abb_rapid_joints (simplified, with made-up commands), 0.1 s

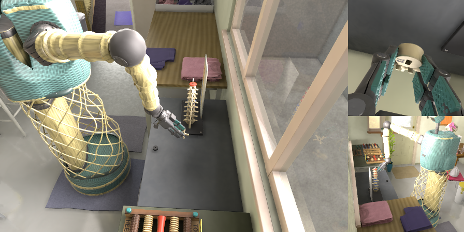R joints 117 41 6 121 9 48 -33, 652 -423 187, 61 -19 -77, 31 95 1, 36. Torso joints 814. Base. Camera 462 -1223 1171, 13 68 -72, 98 -19 0
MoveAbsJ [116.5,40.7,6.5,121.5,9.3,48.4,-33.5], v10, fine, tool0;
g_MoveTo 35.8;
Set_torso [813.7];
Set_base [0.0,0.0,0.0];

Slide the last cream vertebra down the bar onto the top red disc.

MoveAbsJ [120.0,37.4,7.6,121.6,22.2,50.5,-32.9], v300, fine, tool0;
g_MoveTo 31.7;
Set_base [0.1,0.0,0.0];
